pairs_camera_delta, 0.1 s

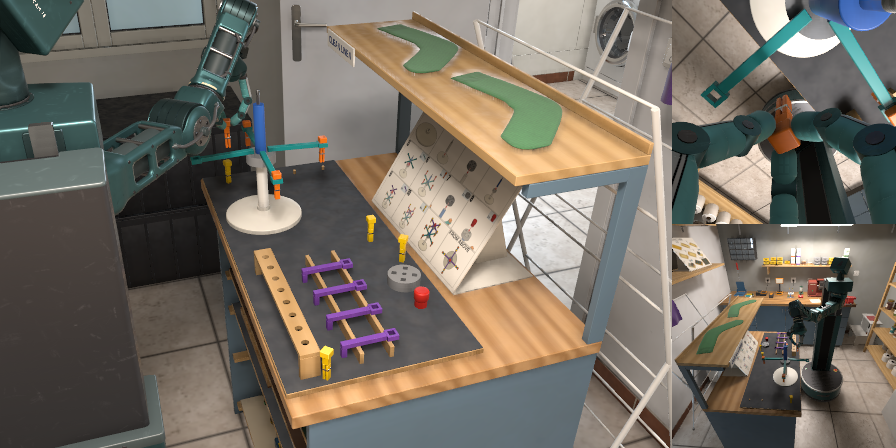R -232 -222 1462, -1 87 50, 63 39 -67, 16, tips 0 -16 152, 13 7 152, -16 9 152. Base. Camera 834, 1 -86 -51

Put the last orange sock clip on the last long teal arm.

position x=-50 y=-3 z=+12 rotation rx=+0.0 ry=-6.3 rz=-3.1 grip=-15 thumb thumb_x=+0 thumb_y=+8 thumb_z=-4 index index_x=-5 index_y=-2 index_z=-2 middle middle_x=+8 middle_y=-8 middle_z=-4
